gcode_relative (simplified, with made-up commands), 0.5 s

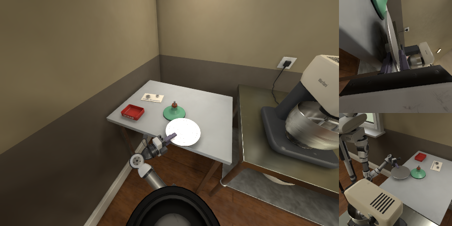R 620 5 883, 66 -75 0, 0 0 100, 18. Camera 253 6 1402, 73 5 -68, 7 -100 0

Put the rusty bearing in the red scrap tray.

G91 G1 X-13.5 Y15.7 Z0.4 A0.0 B0.0 C0.0 S25.8
